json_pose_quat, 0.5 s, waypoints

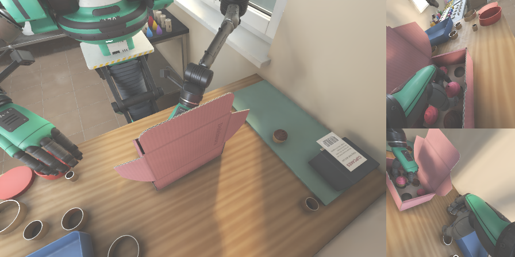R 508 -222 1050, 11 6 -99, 84 53 13, 40, tips 15 19 124, 21 74 126, 4 74 125, -13 75 122, -28 77 109. L 496 35 908, -7 -5 -100, -54 84 0, 22, tips 14 -21 124, 15 -72 125, 6 -44 66, -10 -42 59, -22 -40 53. Base. Camera 807 -61 1397, -52 28 -81, 48 88 0
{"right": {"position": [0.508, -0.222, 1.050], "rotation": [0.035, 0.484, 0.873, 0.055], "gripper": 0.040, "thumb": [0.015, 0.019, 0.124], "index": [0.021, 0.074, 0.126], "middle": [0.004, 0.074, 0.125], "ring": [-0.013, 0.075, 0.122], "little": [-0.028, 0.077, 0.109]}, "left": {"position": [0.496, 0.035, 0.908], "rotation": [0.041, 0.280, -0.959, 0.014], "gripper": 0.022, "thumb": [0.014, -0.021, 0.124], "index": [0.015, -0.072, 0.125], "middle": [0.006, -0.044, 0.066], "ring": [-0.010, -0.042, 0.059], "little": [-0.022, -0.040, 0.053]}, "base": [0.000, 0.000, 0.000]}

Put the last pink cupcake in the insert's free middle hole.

{"right": {"thumb": [0.015, 0.020, 0.124], "index": [0.021, 0.073, 0.125]}, "left": {"position": [0.496, 0.036, 0.890], "rotation": [0.040, 0.280, -0.959, 0.014], "gripper": 0.008, "thumb": [0.014, -0.026, 0.124], "index": [0.015, -0.067, 0.124], "little": [-0.021, -0.040, 0.054]}}
